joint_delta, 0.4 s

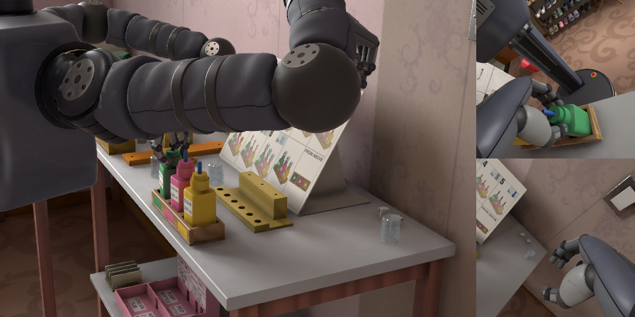R joints 144 78 -113 125 -93 84 -130, 440 -331 1143, 0 0 -100, 100 -9 0, 38, tips 15 21 125, 24 73 125, 6 73 125, -10 40 66, -21 39 60. L joints 91 20 -99 92 126 -95 -111, 396 50 937, 0 0 -100, 100 -3 0, 26, tips 15 -27 124, 25 -67 125, 5 -67 125, -10 -43 56, -22 -42 51. Torso joints 670. Base. Camera -428 -1013 1413, 65 68 -34, 73 -68 1

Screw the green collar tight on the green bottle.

R501500500501500501501500t500500500i500500500m500500500r500500500l500500500 L499485502497488473460485t502458480i496523492m500521490r500501500l500500500 B500500500
